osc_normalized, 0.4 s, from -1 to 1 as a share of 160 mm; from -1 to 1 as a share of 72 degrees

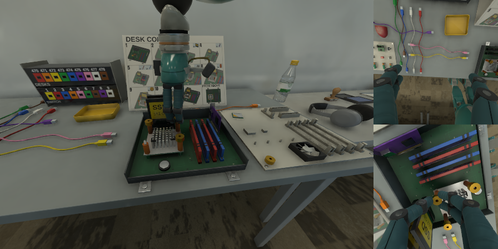R 486 -29 75, 1 0 -100, -96 29 -1, 8, tips 0 -13 145, 12 12 146, -12 12 146. L 511 371 313, 0 1 -100, 0 -100 -1, 126, tips 0 75 145, 12 -74 147, -12 -74 147. Base. Head -8 33. Camera 196 -13 235, 83 -12 -54, -14 -99 0

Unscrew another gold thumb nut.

[-0.003, -0.004, -0.003, 0.003, 0.001, -0.276, 0.76, 0.000, -0.096, 0.032, 0.000, 0.080, 0.021, 0.000, 0.088, 0.022, 0.000, 0.000, 0.000, 0.000, 0.000, 0.000, -1.00, 0.000, 0.000, 0.000, 0.000, 0.000, 0.000, 0.000, 0.000, 0.000, 0.000, 0.000, 0.000, 0.000, 0.000]
